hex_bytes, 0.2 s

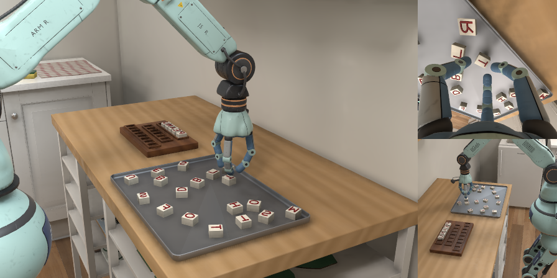R 55 445 1053, -1 100 0, 64 1 -77, 32, tips 0 -41 147, 14 8 147, -13 8 146. Base. Camera 1377, 0 33 94, 100 1 0

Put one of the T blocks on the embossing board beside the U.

7EB82A8418077FF81FC5E800800800800800800800800800800800800
